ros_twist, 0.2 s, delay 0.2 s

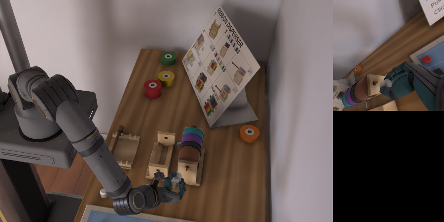R 509 -91 95, 7 98 -20, 70 -19 -69, 15, tips 13 27 104, 17 55 105, 3 55 105. Base. Camera 599 -746 1024, -13 70 -70, 98 18 0

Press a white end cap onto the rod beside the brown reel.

twist: {linear: {x: 0.022, y: 0.027, z: -0.076}, angular: {x: 0.19, y: -0.09, z: 0.06}}
gripper: {position: 0.001}
thumb: {thumb_x: 0.000, thumb_y: 0.000, thumb_z: 0.000}
index: {index_x: 0.000, index_y: 0.000, index_z: 0.000}
middle: {middle_x: 0.000, middle_y: 0.000, middle_z: 0.000}
cmd_vel: {linear: {x: 0.000, y: 0.000}, angular: {z: 0.00}}
